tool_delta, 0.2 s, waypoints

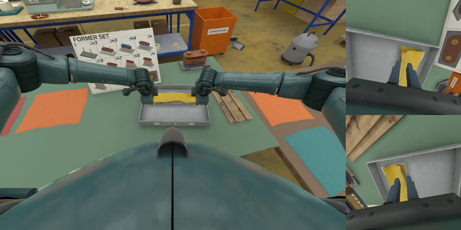R 127 503 450, 1 93 38, 0 38 -93, 16. L -110 503 454, 1 92 38, 0 -38 92, 16. Base. Head 0 55. Camera 1418, 0 82 57, 100 0 0

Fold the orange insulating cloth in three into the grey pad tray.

R501501474496500500500 L500498475505500500500 B500500500 E501500
